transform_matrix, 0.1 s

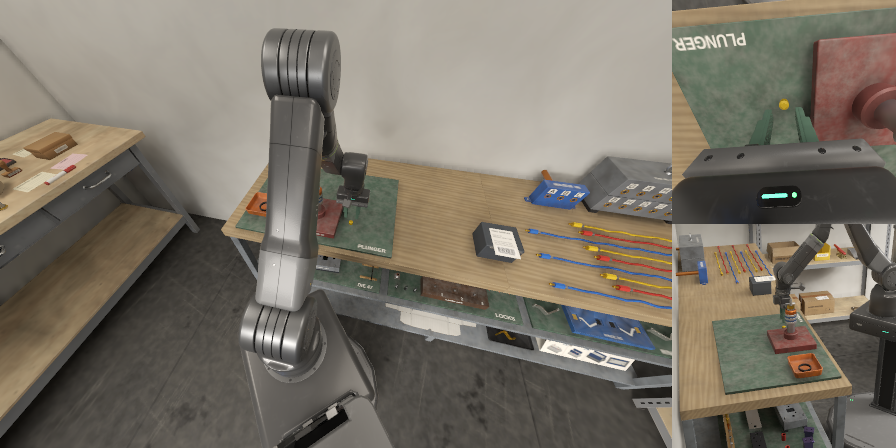R 381 -354 65, 0 0 -100, 64 77 0, 32. Base. Camera -101 -37 708, 56 -29 -77, -46 -89 0
matrix: -0.768 0.640 0.003 0.381 0.640 0.768 -0.001 -0.354 -0.003 0.002 -1.000 0.065; gripper: 0.032
base: 0.000 0.000 0.000

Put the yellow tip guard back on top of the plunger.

matrix: -0.768 0.640 0.004 0.381 0.640 0.768 -0.001 -0.354 -0.003 0.002 -1.000 0.053
